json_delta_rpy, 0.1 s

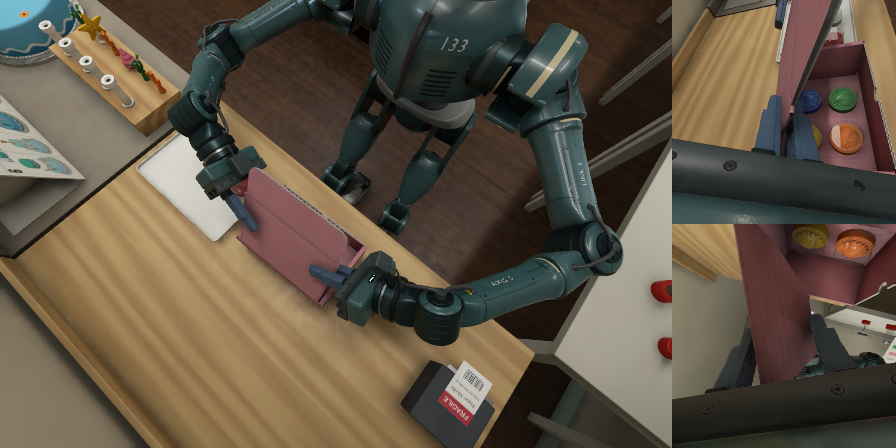R 543 -50 161, 26 86 -45, -90 4 -44, 50. L 560 94 170, 16 -87 -46, -90 7 -44, 7. Base. Camera 626 155 698, -27 -16 -95, -59 81 3

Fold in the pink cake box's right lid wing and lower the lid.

{"right": {"position": {"x": -6.7, "y": -1.1, "z": -4.8}, "rotation": {"roll": -0.2, "pitch": -4.8, "yaw": 0.0}}, "left": {"position": {"x": -7.0, "y": 1.2, "z": -5.3}, "rotation": {"roll": -0.3, "pitch": -4.8, "yaw": -0.2}, "grip": 0.04}}
